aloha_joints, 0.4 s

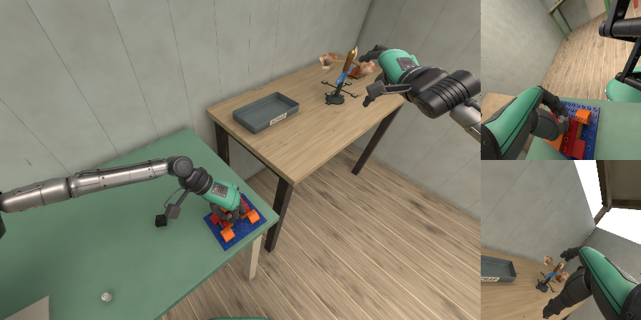R joints 34 58 -24 106 20 -38 44, 639 -330 363, 66 0 -75, 75 0 66, 96, tips 15 -12 123, 24 106 124, 7 106 125, -10 40 66, -22 39 60. L joints 65 40 -91 92 103 -46 -64, 405 33 66, 2 -6 -100, 17 98 -6, 8, tips 15 -32 124, 23 -52 124, 5 -59 125, -10 -43 56, -22 -42 51. Torso joints 305. Base. Head 0 43. Camera 111 0 621, 68 0 -73, 0 -100 0
[1.128, 0.702, -1.586, 1.614, 1.797, -0.800, -1.123, 0.08, 0.015, -0.032, 0.124, 0.023, -0.052, 0.124, 0.005, -0.059, 0.125, -0.010, -0.043, 0.056, -0.022, -0.042, 0.051, 0.594, 1.016, -0.413, 1.841, 0.355, -0.668, 0.767, 1.00, 0.015, -0.012, 0.123, 0.024, 0.106, 0.124, 0.007, 0.106, 0.125, -0.010, 0.040, 0.066, -0.022, 0.039, 0.060, 0.305, 0.000, 0.000, 0.000, 0.001, 0.752]

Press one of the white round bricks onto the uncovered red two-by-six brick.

[1.183, 0.760, -1.586, 1.695, 1.830, -0.848, -1.126, 0.32, 0.015, -0.020, 0.124, 0.024, -0.070, 0.125, 0.005, -0.071, 0.125, -0.010, -0.042, 0.059, -0.021, -0.039, 0.054, 0.594, 1.017, -0.413, 1.842, 0.355, -0.669, 0.767, 1.00, 0.015, -0.012, 0.123, 0.024, 0.106, 0.124, 0.007, 0.106, 0.125, -0.010, 0.040, 0.065, -0.021, 0.039, 0.059, 0.305, 0.000, 0.000, 0.000, -0.001, 0.749]
